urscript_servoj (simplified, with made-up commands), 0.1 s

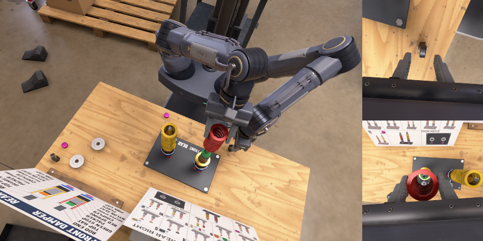R joints -38 56 49 31 -68 104 43, 512 141 342, 37 5 -93, 14 -99 0, 52. L joints 46 20 57 116 -42 64 -47, 379 240 73, 0 0 -100, -98 -18 0, 42. Torso joints 374. Base. Camera 799 99 916, -45 -11 -89, -39 92 8
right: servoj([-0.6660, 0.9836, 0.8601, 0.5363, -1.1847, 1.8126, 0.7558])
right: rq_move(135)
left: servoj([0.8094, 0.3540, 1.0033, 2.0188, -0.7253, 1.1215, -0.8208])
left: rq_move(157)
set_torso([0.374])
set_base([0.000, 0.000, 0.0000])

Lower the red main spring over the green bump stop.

right: servoj([-0.6707, 0.9935, 0.8532, 0.5098, -1.1916, 1.8057, 0.7379])
right: rq_move(160)
left: servoj([0.8103, 0.3533, 1.0039, 2.0197, -0.7241, 1.1207, -0.8213])
